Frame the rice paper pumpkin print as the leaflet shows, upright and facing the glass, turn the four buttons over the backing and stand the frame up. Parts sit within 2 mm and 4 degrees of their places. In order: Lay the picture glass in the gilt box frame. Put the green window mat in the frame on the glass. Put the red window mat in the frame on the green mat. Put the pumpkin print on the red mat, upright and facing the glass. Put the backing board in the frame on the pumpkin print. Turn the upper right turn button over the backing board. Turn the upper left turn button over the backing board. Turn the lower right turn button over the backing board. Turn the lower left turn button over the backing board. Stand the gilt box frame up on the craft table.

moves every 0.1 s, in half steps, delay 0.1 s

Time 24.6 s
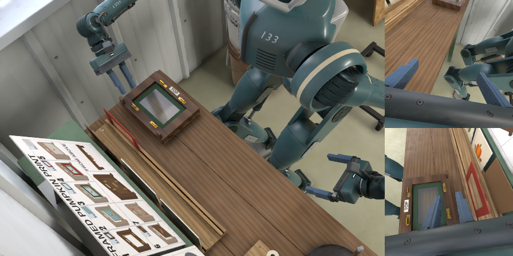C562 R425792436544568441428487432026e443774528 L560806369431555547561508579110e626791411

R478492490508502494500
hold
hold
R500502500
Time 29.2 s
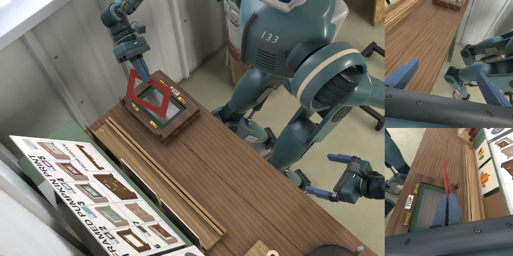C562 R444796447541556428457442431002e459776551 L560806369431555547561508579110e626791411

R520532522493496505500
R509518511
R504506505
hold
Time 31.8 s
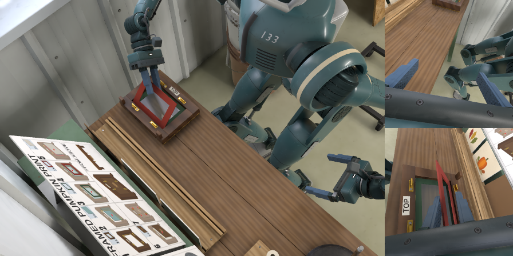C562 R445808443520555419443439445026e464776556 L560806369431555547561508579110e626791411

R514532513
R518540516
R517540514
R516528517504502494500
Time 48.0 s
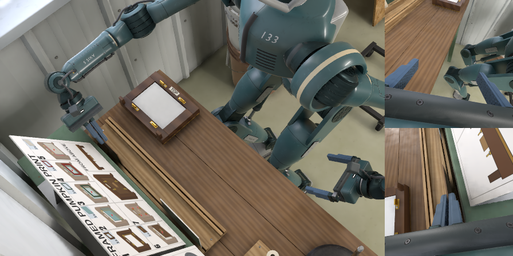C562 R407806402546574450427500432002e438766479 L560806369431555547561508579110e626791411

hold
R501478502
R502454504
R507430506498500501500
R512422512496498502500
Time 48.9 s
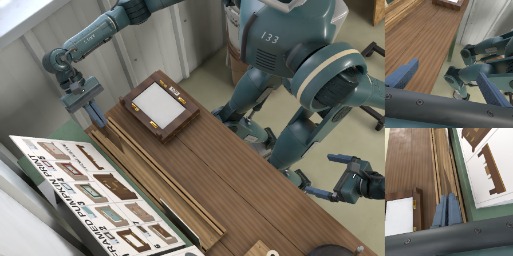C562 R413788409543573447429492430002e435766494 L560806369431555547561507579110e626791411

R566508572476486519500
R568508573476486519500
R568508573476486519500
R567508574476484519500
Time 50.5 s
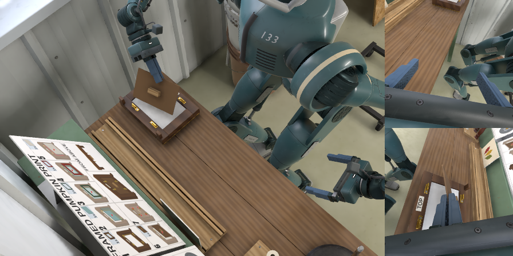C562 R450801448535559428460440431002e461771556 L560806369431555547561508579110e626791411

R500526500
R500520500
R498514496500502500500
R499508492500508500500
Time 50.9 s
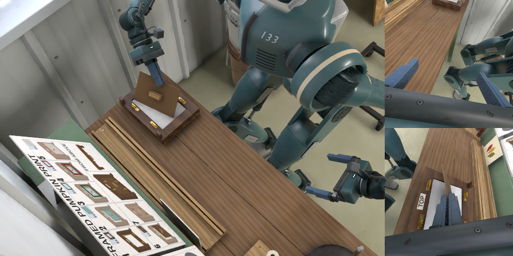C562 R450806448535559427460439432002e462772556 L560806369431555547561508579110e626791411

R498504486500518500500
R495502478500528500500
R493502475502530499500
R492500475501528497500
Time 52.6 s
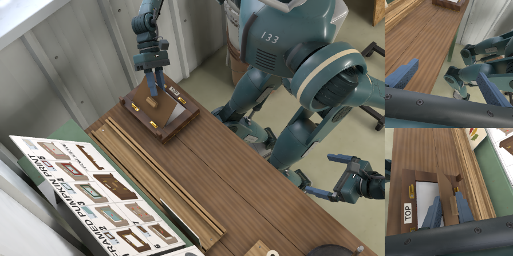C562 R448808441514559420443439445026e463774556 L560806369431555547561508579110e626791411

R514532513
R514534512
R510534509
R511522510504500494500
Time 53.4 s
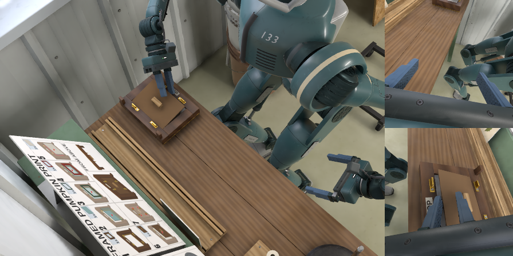C562 R454818447518563424439447442026e466772559 L560806369431555547561508579110e626791411

R510498509505500496500
hold
hold
hold
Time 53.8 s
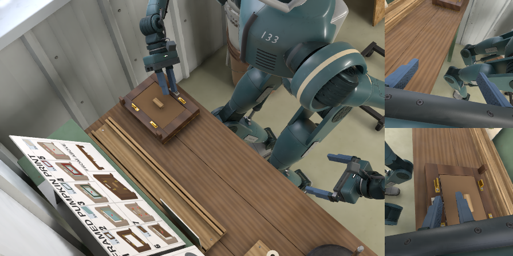C562 R456817448519564426437450440026e466770560 L560806369431555547561508579110e626791411

R496492515506498493474
R489486531512496486500
R488490538517494479500
R490498537520492476500
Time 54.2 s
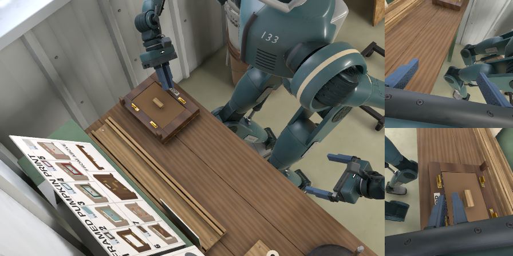C562 R454815453527568432434461435004e465767560 L560806369431555547561508579110e626791411

R492502536521492473500
R494502535523492473500
R494502535524492474500
R493502534522492475500
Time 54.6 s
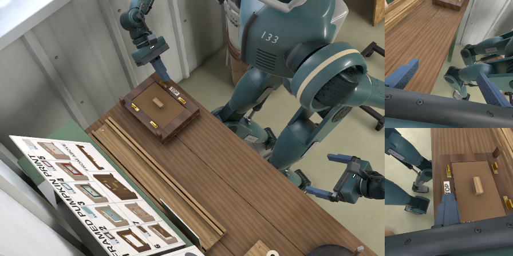C562 R453815460543571443433483428000e463768559 L560806369431555547561508579110e626791411

R491510525517494479500
R494520516512496486500
R497520508
R496514500
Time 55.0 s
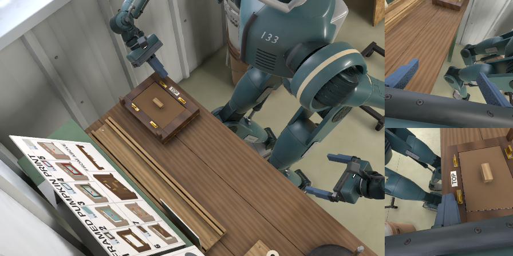C562 R451818465554570453434500425000e460772555 L560806369431555547561508579110e626791411

R490508491
R485504485
R488500481
R492500482
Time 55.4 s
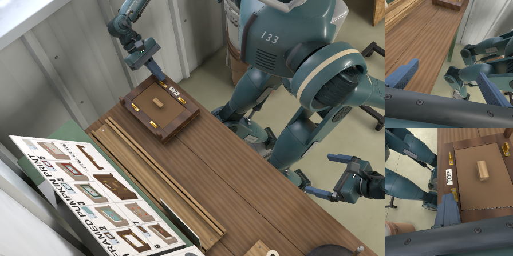C562 R449819463554570453434500424000e459774552 L560806369431555547561508579110e626791411

R496500480500500500500
R498500481
R504500483
R506502484
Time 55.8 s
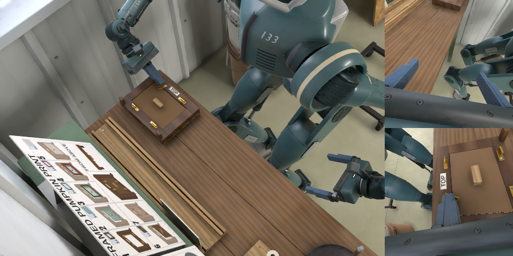C562 R448819459554570453435500424000e457777548 L560806369431555547561508579110e626791411

R506502489
R504500494
R502494499
R503488501
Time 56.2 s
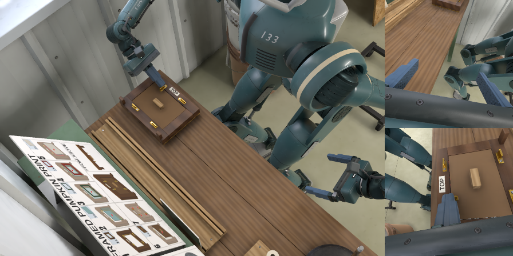C562 R449819458554570453435500424000e457778548 L560806369431555547561508579110e626791411

R516482491500504500500
R536480478500508500500
R557486465500516500500
R566494456500524500500
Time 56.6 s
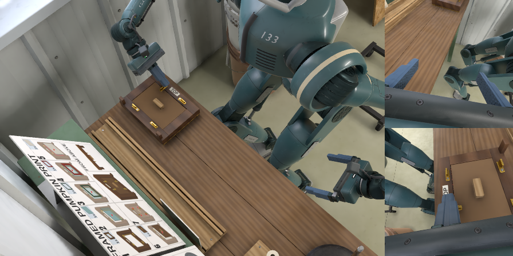C562 R456815453551570450430500429000e458777549 L560806369431555547561508579110e626791411

R570498455500528500500
R568502455499528498500
R550510465499520498500
R530518478500512500500
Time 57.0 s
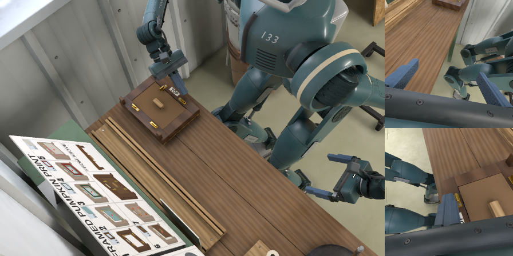C562 R470816444540571442418500443000e460779550 L560806369431555547561508579110e626791411

R510520489500506500500
R499516494
R490508491
R484502487
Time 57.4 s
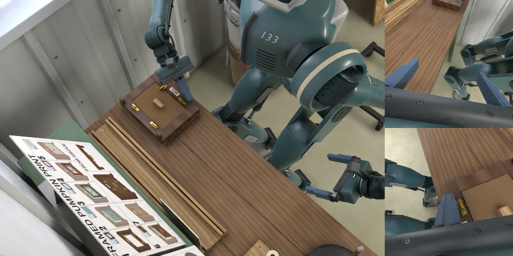C562 R470820442539571441416500445000e460782548 L560806369431555547561508579110e626791411

R482500488
R482500493
R480500498
R478500501
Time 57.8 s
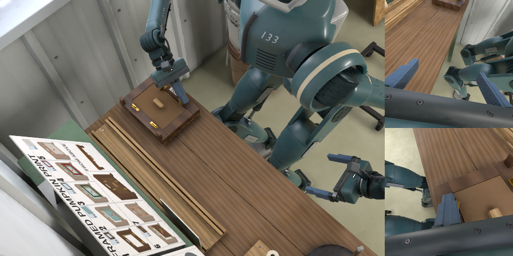C562 R467820440539570441416500445000e459783546 L560806369431555547561508579110e626791411

R481500506
R484500509
R490502507
R495502504
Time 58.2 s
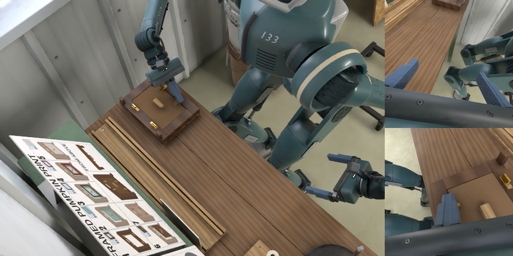C562 R464819441539570441416500445000e459782546 L560806369431555547561508579110e626791411

R498496501
R497490499
R479482496
R454478494
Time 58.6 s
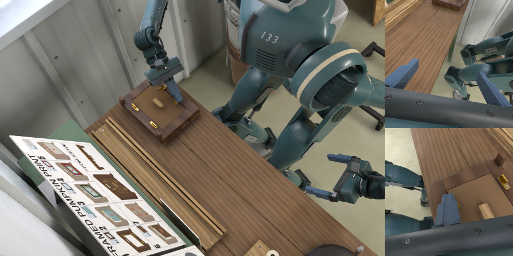C562 R461817441539571441416500445000e458782546 L560806369431555547561508579110e626791411

R430484493503500503500
R414494493506500504500
R407500492509500505500
R407502492509500505500
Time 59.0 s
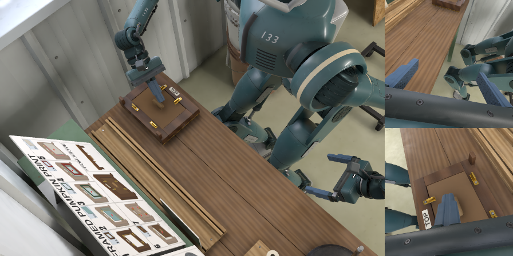C562 R446815440537573443416500445000e454782541 L560806369431555547561508579110e626791411

R405502493507500506500
R407502492507500506500
R425500493506500504500
R448500496506502504500
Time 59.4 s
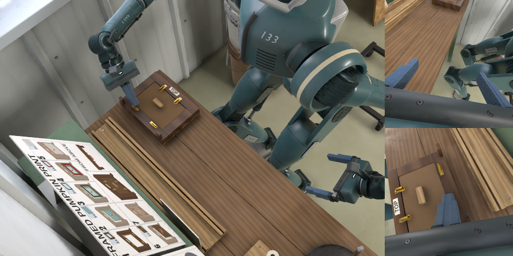C562 R425815438535577447417500445000e447781529 L560806369431555547561508579110e626791411

R473500499503502503500
R491500500
hold
hold
hold
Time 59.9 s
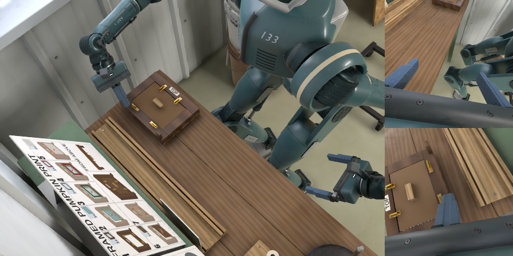C562 R421815438534578448416500446000e446780527 L560806369431555547561508579110e626791411

R500512500
R500522500
R503522501
R506514504
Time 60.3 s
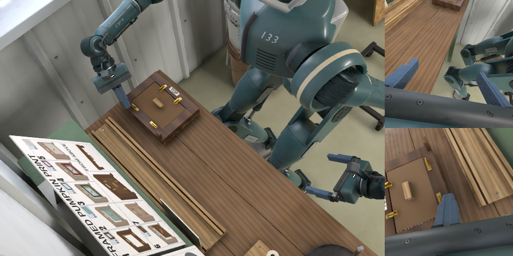C562 R421818438534578448416500446000e446782527 L560806369431555547561508579110e626791411

R511508510
R513502516
R514500513
R516500511
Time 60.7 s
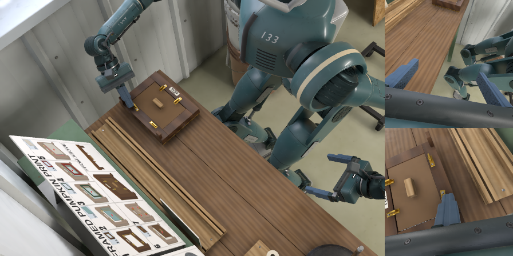C562 R424819440534578448416500446000e448782531 L560806369431555547561508579110e626791411

R518500505
R520500500
R518500497
R517502493
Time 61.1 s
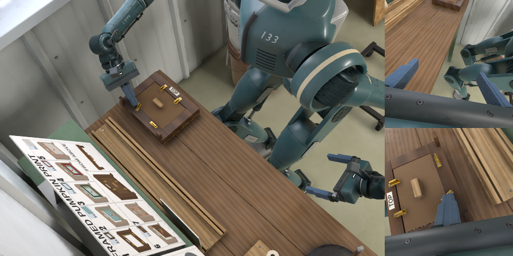C562 R428819441534579448416500446000e449782533 L560806369431555547561508579110e626791411

R510502493
R505500496
R502496499
R501488497
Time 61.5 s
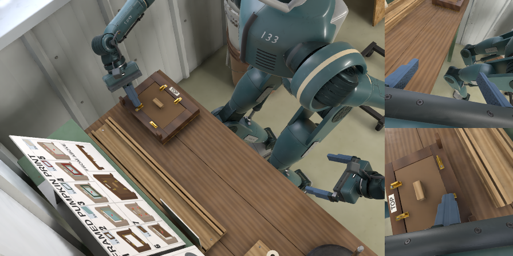C562 R429819440534579448416500446000e449782533 L560806369431555547561508579110e626791411

R507482480497496499500
R519480457497492497500
R533486440496484495500
R540494431492476492500
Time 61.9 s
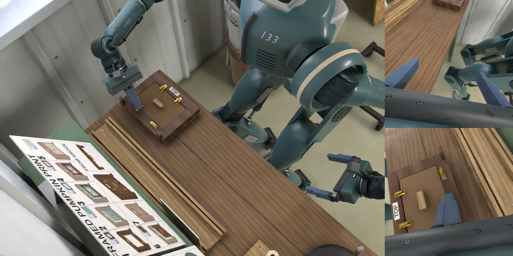C562 R433816432539577449420501440000e447783526 L560806369431555547561508579110e626791411

R540496426490472491500
R539500429491472493500
R530508448494480496500
R518518471497488497500
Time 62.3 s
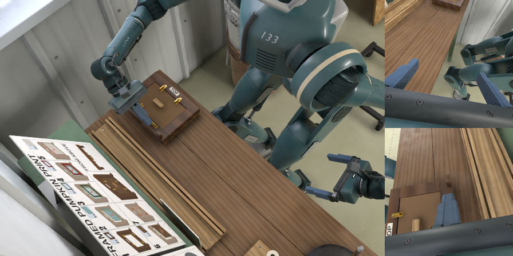C562 R441816418552571453433500426000e445786510 L560806369431555547561508579110e626791411

R509520490
R507516501
R510508509
R513502514
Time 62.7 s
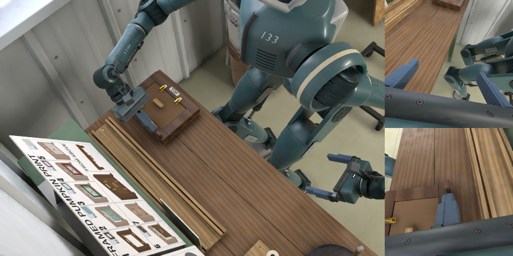C562 R443819417554571454435501424000e445788509 L560806369431555547561508579110e626791411

R512500517
R510500518
R504500520
R502500519
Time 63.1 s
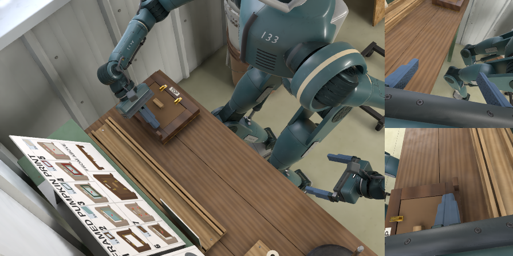C562 R445819420554571454434500425000e446788513 L560806369431555547561508579110e626791411

R497500519
R494502516
R494502511
R496502506500500500500
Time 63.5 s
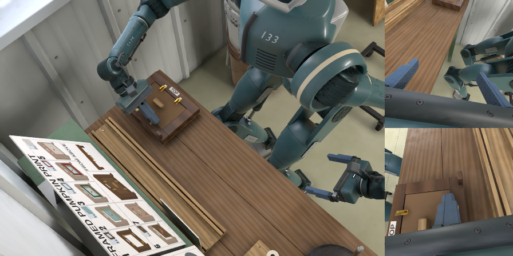C562 R444819424554570454434500424000e447788516 L560806369431555547561508579110e626791411

R498496501
R500490500500500500536
R498478512
R495470528500502500500
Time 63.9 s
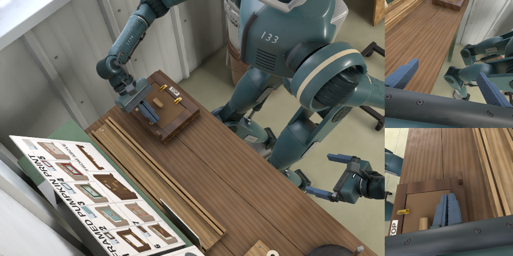C562 R444817425554570453434500425011e447787518 L560806369431555547561508579110e626791411

R492478538497506499500
R492492543497508497500
R492498543496508495500
R490498542496508495500
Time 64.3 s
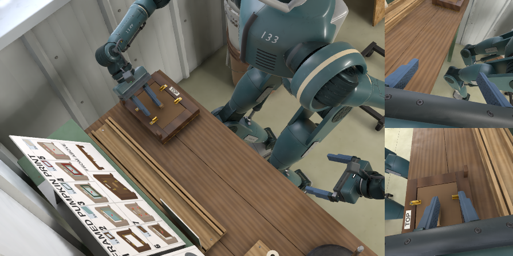C562 R442814434552568449430500428036e449785527 L560806369431555547561508579110e626791411

R490500542497508497500
R490500542497508497500
R490500543496508495500
R491498541498508494500
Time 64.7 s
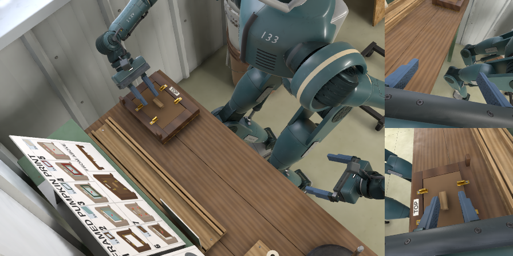C562 R440813443551565444426500433036e452783537 L560806369431555547561508579110e626791411

R493500534498508496500
R495500524
R497500512
R497500503500500500500
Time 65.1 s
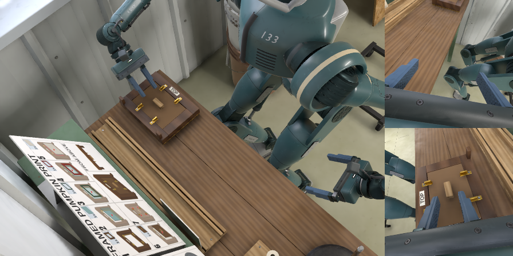C562 R439813448550564441424500435036e454781542 L560806369431555547561508579110e626791411

hold
hold
R507504495497500499500
R512508488497498497500
R518512481493496494500
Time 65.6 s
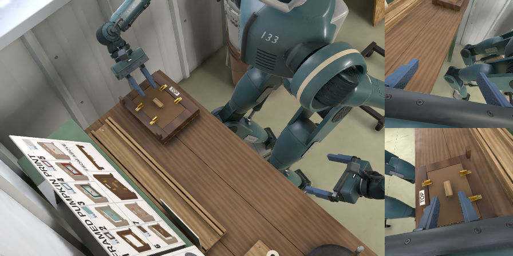C562 R440814448550563441424500435036e455781542 L560806369431555547561508579110e626791411

R520514476492496492500
R524516474492496492500
R524516474493494494494
R519516479494496496500
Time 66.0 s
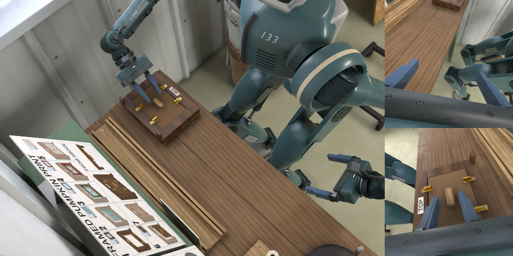C562 R445817443555557439426500433036e455786538 L560806369431555547561508579110e626791411

R514516483497500499493
R509512490500500500500
R505506496
hold
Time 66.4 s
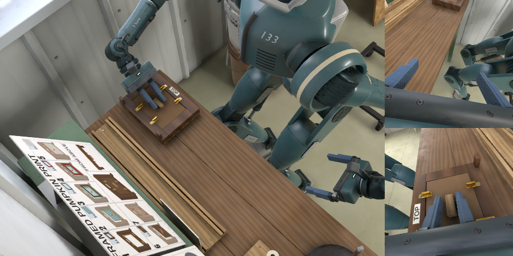C562 R447820439557555439427500432026e456788536 L560806369431555547561508579110e626791411

R500500500500500500474
hold
hold
hold
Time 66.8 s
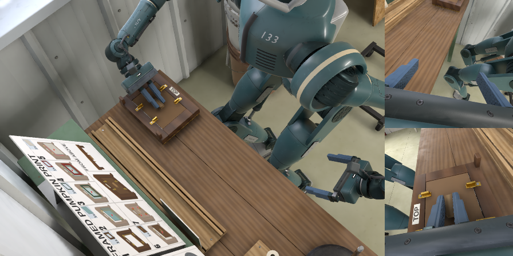C562 R447820439557555439427500432016e456788536 L560806369431555547561508579110e626791411

hold
hold
R500490500504502494500
R500478500510504489500
R499470498516506482500
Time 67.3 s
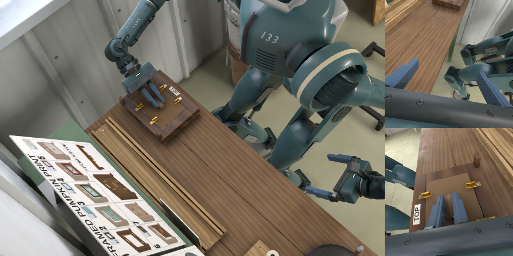C562 R447818439558556441426506433015e455788536 L560806369431555547561508579110e626792411

R498466496520506476500
R498468496521506473500
R498470496521508473500
R499474498521508473500
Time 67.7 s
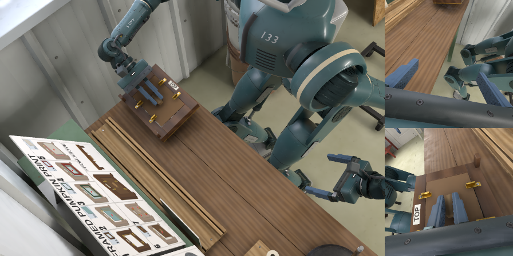C562 R447813439564554445426527439015e452786533 L560806369431555547561508579110e626791411

R499478498519508472500
R498482496519508472500
R498484496520508472500
R499484498520506472500
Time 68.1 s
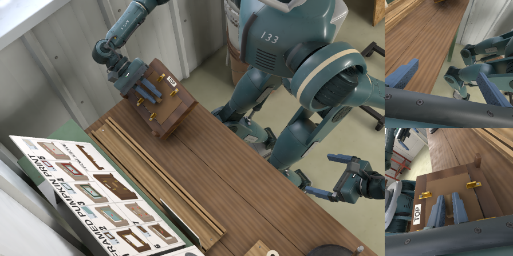C562 R447808438572547449431553451015e449785528 L560806369431555547561508579110e626791411

R499486498519506472500
R501488497518508471500
R499488498518508471500
R500492500518508471500
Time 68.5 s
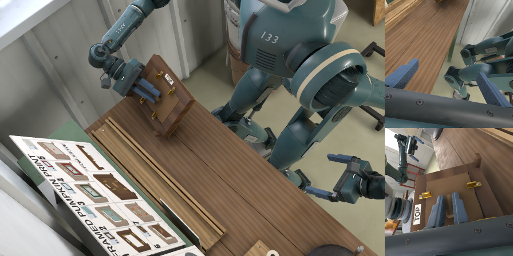C562 R447806438578539451441571462015e448785525 L560806369431555547561508579110e626791411

R499494498518508471500
R500496500517508469500
R500496500517508469500
R502498499517506469500
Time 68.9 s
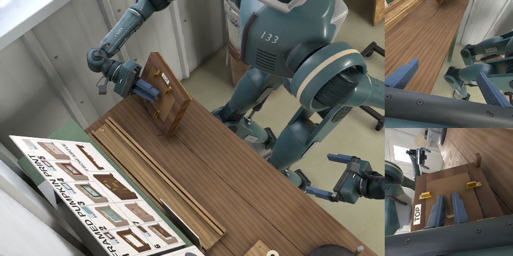C562 R446805438582527450457587476015e448786523 L560806369431555547561508579110e626791411

R501500497515506469500
R499502498515508469500
R500504500517508469500
R502506499514508468500
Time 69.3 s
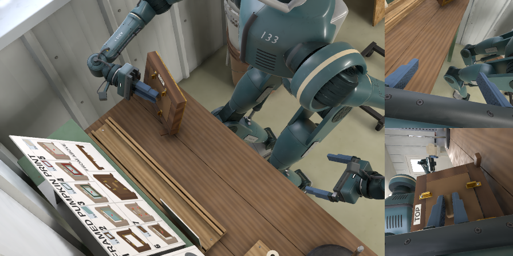C562 R446806437584515448477597489015e449788522 L560806369431555547561508579110e626791411

R502506499513506468500
R502506499510506474500
R500504500509504481500
R501506502
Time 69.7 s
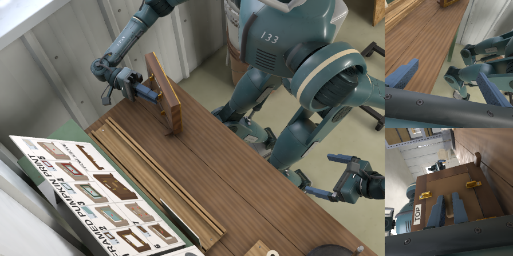C562 R447808437583502445497600499015e450791521 L560806369431555547561508579110e626791411

R500510500
R502510499
R502506499
hold
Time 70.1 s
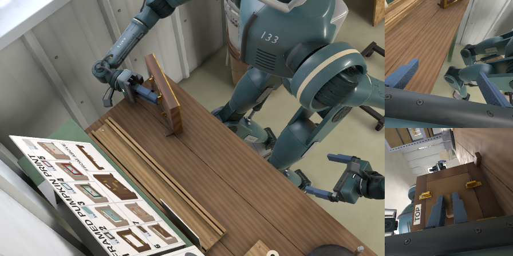C562 R446809437583501444499600500015e451792520 L560806369431555547561508579110e626791411

hold
hold
R500498500
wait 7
R500500500500500500519
